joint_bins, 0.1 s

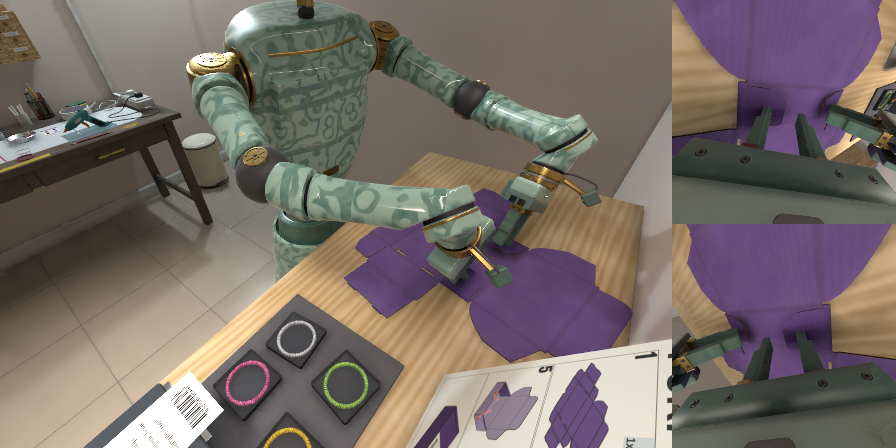R joints 87 16 -75 53 122 -84 55, 651 -43 34, 1 53 -85, -1 -85 -53, 34. L joints 80 14 -56 52 113 -97 56, 653 69 33, -1 -53 -85, -2 -85 53, 34. Torso joints 227. Base. Camera 830 -464 475, -64 44 -63, 61 79 -7

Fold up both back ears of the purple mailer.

134 137 125 144 130 120 141 124 132 137 124 144 133 118 143 124 128 128 128 128
